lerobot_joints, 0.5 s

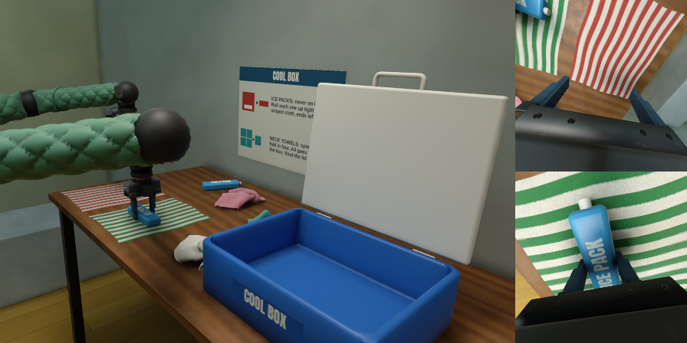R joints 111 56 -121 126 -89 73 -15, 621 -254 20, 0 0 -100, 99 -15 0, 50. L joints 96 29 -84 102 97 -98 74, 743 6 194, 0 0 -100, 0 100 0, 110. Torso joints 532. Camera -76 -1317 525, 74 61 -27, 64 -77 3
{"right_j1.pos": 110.8, "right_j2.pos": 56.0, "right_j3.pos": -120.5, "right_j4.pos": 125.6, "right_j5.pos": -88.6, "right_j6.pos": 72.9, "right_j7.pos": -14.8, "right_grip.pos": 45, "left_j1.pos": 95.9, "left_j2.pos": 28.9, "left_j3.pos": -83.5, "left_j4.pos": 102.0, "left_j5.pos": 96.6, "left_j6.pos": -97.9, "left_j7.pos": 73.8, "left_grip.pos": 100, "t1.pos": 531.7}

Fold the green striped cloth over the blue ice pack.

{"right_j1.pos": 110.8, "right_j2.pos": 56.1, "right_j3.pos": -120.5, "right_j4.pos": 125.5, "right_j5.pos": -88.5, "right_j6.pos": 72.9, "right_j7.pos": -15.0, "right_grip.pos": 60, "left_j1.pos": 95.9, "left_j2.pos": 28.9, "left_j3.pos": -83.5, "left_j4.pos": 102.0, "left_j5.pos": 96.6, "left_j6.pos": -97.9, "left_j7.pos": 73.7, "left_grip.pos": 100, "t1.pos": 531.7}
